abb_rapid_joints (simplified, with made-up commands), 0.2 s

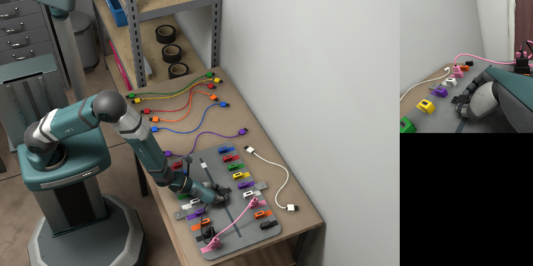R joints -57 47 115 -46 68, 366 548 22, -14 82 -56, 99 17 0, 10, tips 16 29 124, 16 65 124, 6 44 65. Torso joints 563. Base. Camera 1180 126 1434, -60 24 -76, 38 93 0
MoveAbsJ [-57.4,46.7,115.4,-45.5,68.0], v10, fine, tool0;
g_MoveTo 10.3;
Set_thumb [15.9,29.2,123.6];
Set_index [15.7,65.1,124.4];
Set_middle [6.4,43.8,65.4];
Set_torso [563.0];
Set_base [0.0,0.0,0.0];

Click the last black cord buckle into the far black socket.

MoveAbsJ [-57.4,43.0,116.3,-42.6,66.4], v150, fine, tool0;
g_MoveTo 0.0;
Set_thumb [16.1,42.1,120.5];
Set_index [16.8,52.2,121.3];
Set_middle [6.4,44.8,63.4];
Set_base [0.1,0.0,0.0];
